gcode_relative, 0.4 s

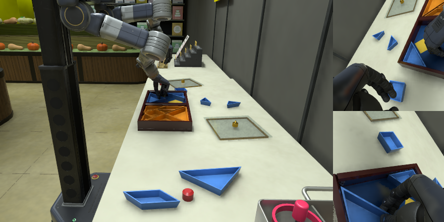R 360 149 34, -2 -5 -100, 76 64 -5, 0, tips 14 40 124, 23 52 125, 7 54 125, -10 43 56, -22 42 51. L 374 351 197, -7 5 -100, -81 58 8, 14, tips 15 -33 124, 23 -61 125, 7 -62 126, -10 -40 66, -22 -39 59. Base. Camera 426 -1132 445, -2 93 -36, 100 3 1

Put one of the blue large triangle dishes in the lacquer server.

T1 G91 G1 X0.1 Y0.4 Z-0.1 A0.0 B0.0 C0.0 S8.8
T1 M100 (thumb) -0.9 -13.0 1.9
T1 M100 (index) 0.7 10.6 1.6
T1 M100 (middle) -0.3 10.0 1.7
T1 M100 (ring) 0.1 -1.2 2.1
T1 M100 (little) -0.2 -1.0 2.0
T2 G91 G1 X0.0 Y40.1 Z-0.3 A0.0 B0.0 C0.5 S13.6
